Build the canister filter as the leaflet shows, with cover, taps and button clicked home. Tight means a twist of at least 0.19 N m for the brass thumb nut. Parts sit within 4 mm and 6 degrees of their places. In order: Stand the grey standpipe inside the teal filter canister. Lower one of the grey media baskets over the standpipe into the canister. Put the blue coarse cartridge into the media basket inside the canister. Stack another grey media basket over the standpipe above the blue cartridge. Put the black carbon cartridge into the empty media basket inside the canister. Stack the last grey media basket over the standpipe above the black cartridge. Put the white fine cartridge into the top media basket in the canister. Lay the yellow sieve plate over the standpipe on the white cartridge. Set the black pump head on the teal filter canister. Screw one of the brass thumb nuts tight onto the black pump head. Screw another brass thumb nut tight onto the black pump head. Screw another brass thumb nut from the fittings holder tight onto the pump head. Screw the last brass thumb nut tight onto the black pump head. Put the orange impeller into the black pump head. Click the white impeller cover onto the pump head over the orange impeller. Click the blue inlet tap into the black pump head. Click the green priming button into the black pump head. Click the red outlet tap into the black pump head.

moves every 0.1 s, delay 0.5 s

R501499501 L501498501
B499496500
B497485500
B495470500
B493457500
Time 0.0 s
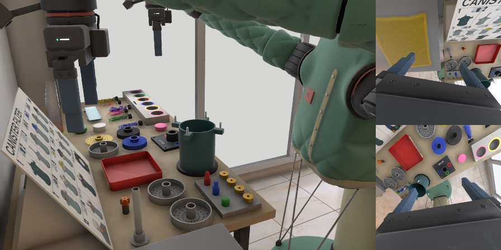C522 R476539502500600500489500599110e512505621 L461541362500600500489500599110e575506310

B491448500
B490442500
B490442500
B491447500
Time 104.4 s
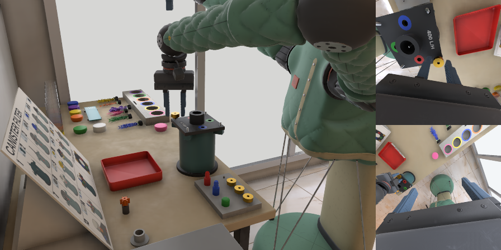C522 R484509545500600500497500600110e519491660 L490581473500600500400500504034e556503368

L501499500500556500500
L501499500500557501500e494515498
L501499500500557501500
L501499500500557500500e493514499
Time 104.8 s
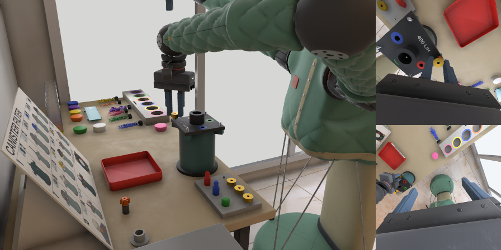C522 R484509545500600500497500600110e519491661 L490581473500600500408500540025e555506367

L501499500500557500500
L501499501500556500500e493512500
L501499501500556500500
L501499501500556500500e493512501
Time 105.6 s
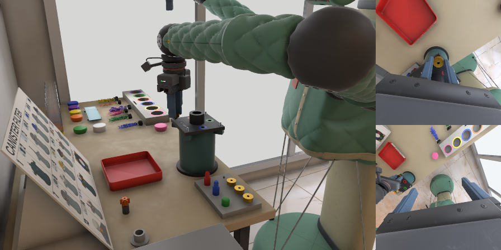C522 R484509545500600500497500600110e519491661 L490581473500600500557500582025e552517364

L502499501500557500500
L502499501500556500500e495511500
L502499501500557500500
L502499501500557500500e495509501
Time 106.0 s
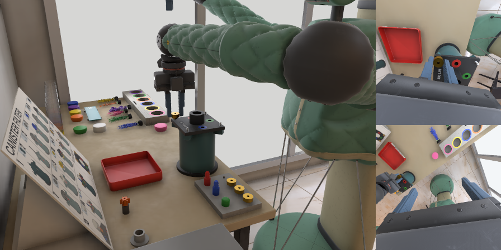C522 R484509545500600500497500600110e519491661 L490581473500600500599500513025e551521363

L502499500500556500500
L502499500500556500500
L502499500500556500500e495511501
L502499500500553500500
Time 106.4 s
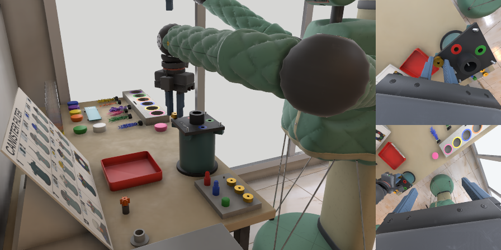C522 R484509545500600500497500600110e520491660 L490582473500600500577500436025e550525363

L502499500499540500500
L501499500499525500510
L501499500500505500507e497500503
L501499500500487500500
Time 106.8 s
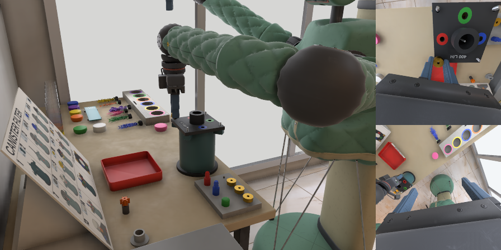C522 R484509545500600500497500600110e520491661 L490582473500600500503500400025e549530362

L501498501500467500500
L501498501500452500500e497495504
L501498501500445500500
L501498501500442500500e499493502
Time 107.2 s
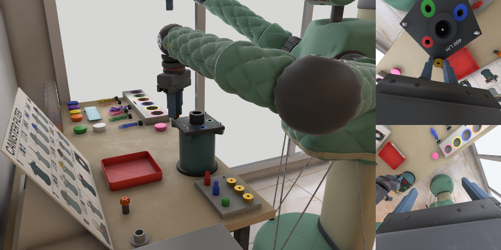C522 R484509545500600500497500600110e520491661 L490582473499600500449500414025e549532362

L501499501500444500500e499493502
L501499500500444500500e499492503
L501499500500443500500
L501498500500444500500e499492503
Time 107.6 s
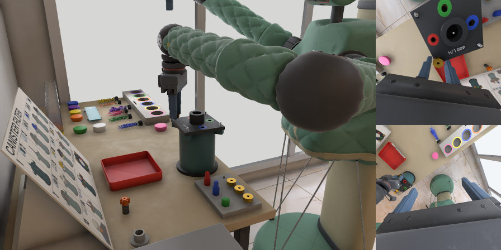C522 R484509545500600500497500600110e519491660 L490582473500600500485500401032e549530362

L501498501500442500500
L501498501500443500500e499490504
L501499501500443500500
L501498500500444500500e499492504
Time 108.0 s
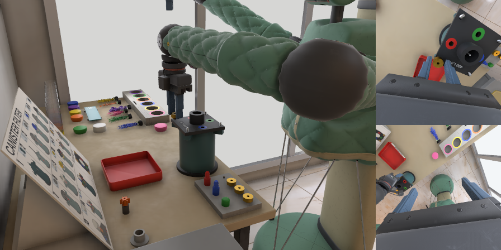C522 R484509545500600500497500600110e519491660 L490582473500600500564500424032e550526362

L501498501500443500500
L501498501500442500500e499491503
L501499501500442500500
L501498500500443500500e499491504
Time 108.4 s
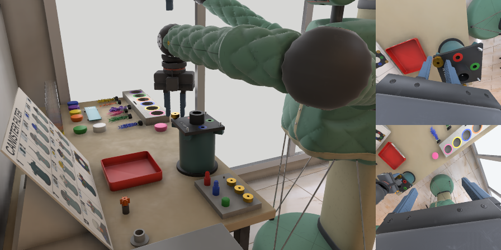C522 R484509545500600500497500600110e519491661 L490582473500600500600500496032e551522363

L501499501500443500500e500490503
L501498501500444500500
L501499501500444500500e499490505
L500499500500443500500
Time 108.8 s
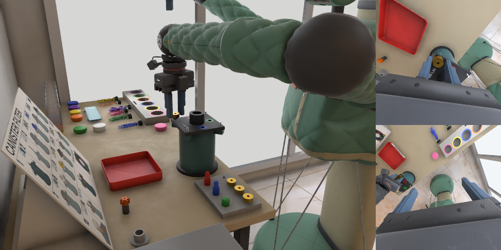C522 R484509545500600500497500600110e519491660 L490582473500600500570500571032e552518364

L501498500500444500500e500489505
L501498500500444500500
L501498501500444501500e499488506
L501499501500446501500
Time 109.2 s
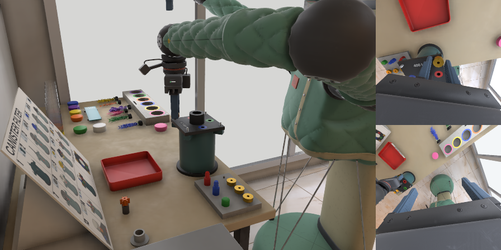C522 R484509545500600500497500600110e519491661 L490582473500600500504500600032e553513365

L501498501500459500500e498491506
L501498501500474500500
L501499500500488500500
hold
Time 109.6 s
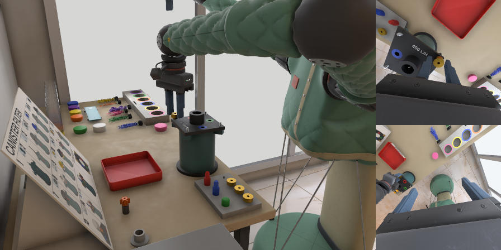C522 R484509545500600500497500600110e519491660 L490582473500600500422500562032e554507366

hold
hold
L501498501500508500489
L501498501500518500500
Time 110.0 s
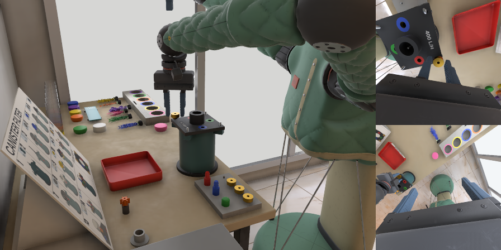C522 R484509545500600500497500600110e519491660 L490581473500600500400500507032e556503368

L501499500500534500500e494509500
L501499500500548500500
L501499500500556500500e493515498
L501499500500557500500
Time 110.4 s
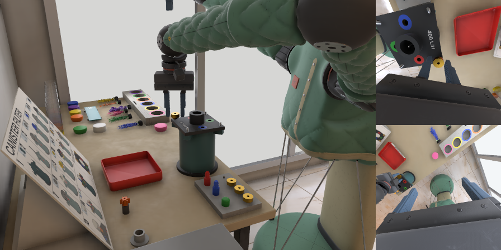C522 R484509545500600500497500600110e519491660 L490582473500600500400500503032e556503368

L501499500500556500500e493515498
L501499500500557500500
L501499500500557500500e493514499
L501499500500558500500
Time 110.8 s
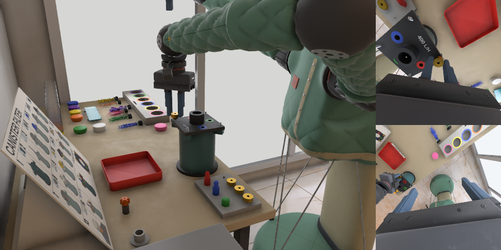C522 R484509545500600500497500600110e519491660 L490582473500600500412500547025e555506367

L501499500500556500500e494512499
L501499500500557500500
L501499501500556501500e494513499
L501499501500557500500
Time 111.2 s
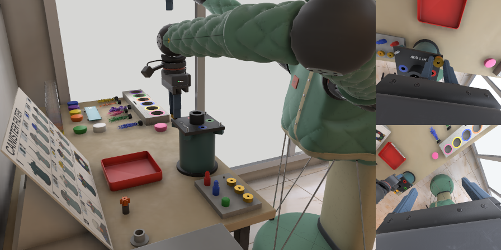C522 R484509545500600500497500600110e519491660 L490582473500600500465500594025e553512365

L501499500500557500500e494512500
L501499500500556500500
L501499501500558500500e495512499
L502499501500558500500
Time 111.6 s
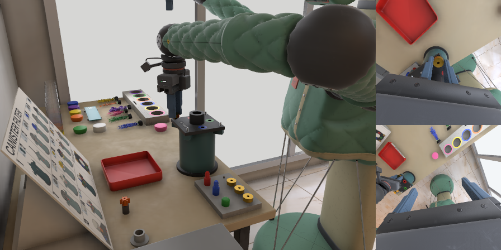C522 R484509545500600500497500600110e519491660 L490582473500600500555500583025e552517364

L502499501500557500500e495511500
L502499501500556500500
L502499501500557500500e495511500
L502499500500556500500
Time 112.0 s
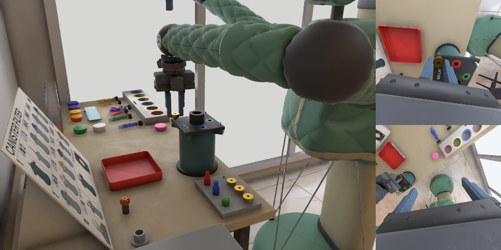C522 R484509545500600500497500600110e519491661 L490582473500600500597500525025e551521363

L502499500500557500500e495510501
L502499500500557500500
L502499500500558500500e495509502
L502499500500553500500
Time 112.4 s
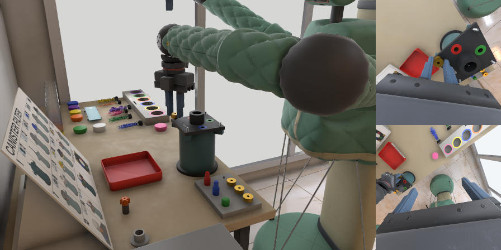C522 R484509545500600500497500600110e520491660 L490582473500600500577500436025e550525363

L502499500500541500500
L502499500500524500510
L502499500500505500507
L502499500500487499500e497498503
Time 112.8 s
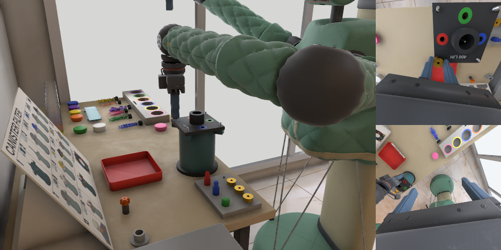C522 R484509545500600500497500600110e520490661 L490582473500600500514500401025e549529362

L501499501500467499500
L500498501499452500500e497493504
L501498501499444500500
L501498501500442500500e499492503
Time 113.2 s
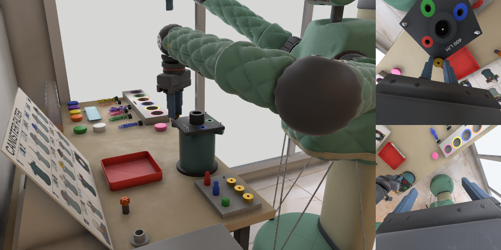C522 R484509545500600500497500600110e520491661 L490582473499600500447500415025e549532362

L501499500500443500500
L501499500500443500500e499492503
L501499501500443500500
L501498501500443500500e499492503
